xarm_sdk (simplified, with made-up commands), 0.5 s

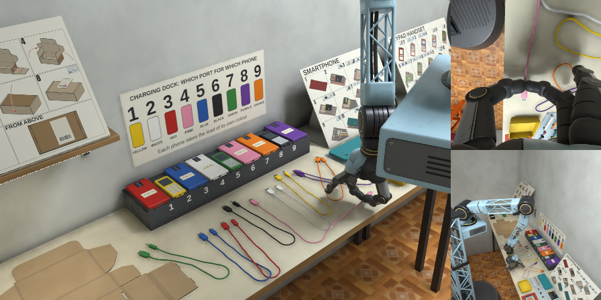R 342 -287 27, 11 -13 -99, 97 -21 14, 0, tips 0 -12 158, 30 98 175, 0 7 160, -30 96 176. Base. Camera 17 808 822, 52 -71 -48, -83 -55 -8
arm.set_servo_cartesian([341.7, -286.8, 27.1, 172.2, 6.1, 76.9])
arm.set_gripper_position(0)
arm.move_thumb(0.0, -11.8, 157.8)
arm.move_index(30.3, 98.3, 175.2)
arm.move_middle(0.0, 7.2, 160.1)
arm.move_ring(-30.3, 96.2, 176.0)
base.move(0.0, 0.0, 0.0)

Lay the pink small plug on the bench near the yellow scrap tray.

arm.set_servo_cartesian([334.6, -287.3, 6.9, 171.7, 6.0, 75.0])
arm.move_thumb(0.0, 0.2, 149.5)
arm.move_index(30.3, 98.6, 175.1)
arm.move_middle(0.0, -13.1, 145.9)
arm.move_ring(-30.3, 96.6, 175.8)
base.move(0.2, 0.0, 0.0)
